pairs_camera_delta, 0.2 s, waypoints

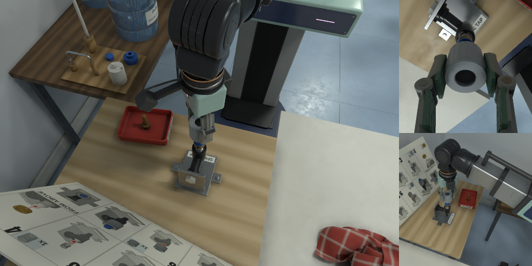R 1 -13 527, -2 53 85, -41 -77 48, 41. Camera 617, 2 -54 -84

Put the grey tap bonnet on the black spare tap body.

position x=-1 y=+9 z=+13 rotation rx=+0.0 ry=+0.1 rz=+0.1 grip=-2
